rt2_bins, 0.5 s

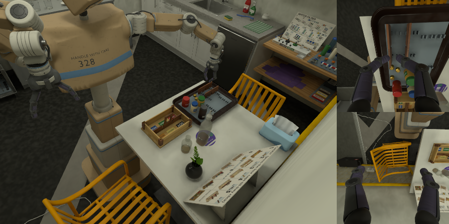R 336 -277 1407, 0 0 -100, 0 100 0, 126, tips 0 -74 146, 0 74 147. L 282 683 1070, -1 -1 -100, 100 3 -1, 13, tips 0 15 146, 0 -15 147. Base. Camera 976 -337 1947, -50 48 -72, 64 77 6

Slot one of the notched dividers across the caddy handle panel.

0 128 128 128 128 128 128 0 128 128 128 128 128 128 122 143 112 128 128 128 228 128 128 128 128 128 128 128 128 128
